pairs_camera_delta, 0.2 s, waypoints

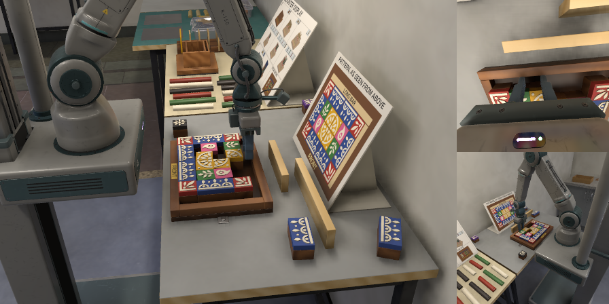R 50 -4 1151, 3 86 51, 11 51 -85, 31. Base. Camera 640, -3 -86 -52

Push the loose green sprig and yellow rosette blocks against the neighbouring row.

position x=-14 y=-3 z=+6 rotation rx=+0.1 ry=+0.0 rz=+0.0 | base forward=+0 left=+0 turn_left=+0.0
